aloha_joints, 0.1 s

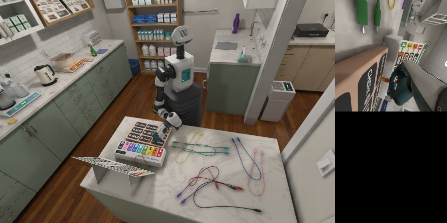R joints -5 14 113 -54 -92 1, 303 -463 945, -44 -77 -46, 86 -50 1, 0, tips 15 39 107, 18 54 110, 7 45 63, -10 43 56, -22 42 51. Torso joints 366. Base. Camera 1050 -645 1898, -67 30 -68, 48 87 -9
[-0.082, 0.252, 1.976, -0.936, -1.604, 0.019, 0.00, 0.015, 0.039, 0.107, 0.018, 0.054, 0.110, 0.007, 0.045, 0.063, -0.010, 0.043, 0.056, -0.022, 0.042, 0.051, 0.366, 0.000, 0.000, 0.000]

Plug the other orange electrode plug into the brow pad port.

[-0.087, 0.254, 1.963, -0.921, -1.602, 0.030, 0.00, 0.020, 0.057, 0.095, 0.023, 0.035, 0.096, 0.007, 0.045, 0.063, -0.010, 0.044, 0.055, -0.022, 0.042, 0.051, 0.366, 0.000, 0.000, 0.000]
